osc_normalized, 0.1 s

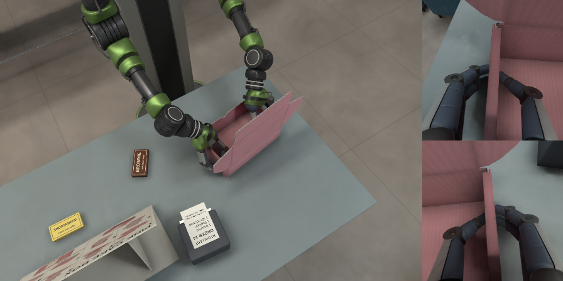R 563 -128 24, 65 5 -76, 9 -100 1, 5, tips 0 -12 144, 12 10 147, -12 11 146. L 535 107 22, 64 10 -77, 10 -99 -5, 8, tips 0 14 145, 12 -11 146, -12 -10 145. Base. Camera 944 -359 1004, -42 23 -87, 55 83 -4

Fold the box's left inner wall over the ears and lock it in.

[0.000, 0.000, 0.000, 0.000, 0.000, 0.000, 0.84, 0.000, -0.010, 0.001, 0.000, 0.011, 0.001, 0.000, 0.011, 0.001, 0.000, 0.000, 0.000, 0.000, 0.000, 0.000, 0.78, 0.000, 0.008, 0.000, 0.000, -0.013, 0.000, 0.000, -0.006, -0.001, 0.000, 0.000, 0.000]
